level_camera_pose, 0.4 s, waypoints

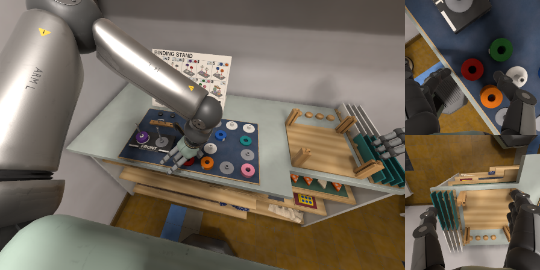R 576 356 232, 0 100 0, -98 0 20, 126, tips 0 -75 145, 23 74 147, 0 74 147, -23 74 147. L -63 525 339, -22 94 27, 77 0 64, 78, tips 0 48 145, 23 -103 129, 0 -47 146, -23 -100 131. Base. Head 12 50. Camera 595, 0 77 64, 100 0 0
R644589308500600500402500520126t500500500i500500500m500500500r500500500 L484631335478594527577500564078t500500500i500500500m500500500r500500500 B500500500 E500500

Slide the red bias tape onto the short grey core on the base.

L484632335478594526577500563077m500501500r500497497
